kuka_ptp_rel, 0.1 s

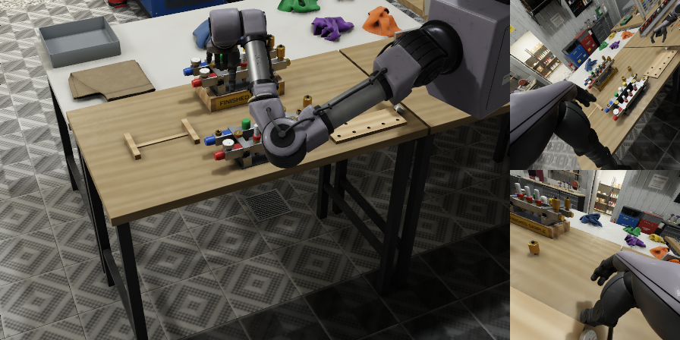R joints 10 20 82 32 -51 14, 556 -375 109, 11 34 -93, 97 -24 2, 54, tips 15 12 125, 24 81 125, 5 81 125, -11 40 66, -27 38 59. L joints 23 63 119 80 -86 -3, 480 400 458, 0 0 -100, -82 57 0, 96, tips 15 12 123, 26 -105 124, 5 -106 125, -16 -106 122, -40 -102 103. Torso joints 703. Base. Camera -735 1338 1335, 61 -51 -61, -65 -76 -1

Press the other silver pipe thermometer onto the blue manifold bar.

R: PTP_REL {A1 -1.74, A2 1.87, A3 -1.29, A4 7.20, A5 2.25, A6 -3.00}
R: GRIP(54.1)
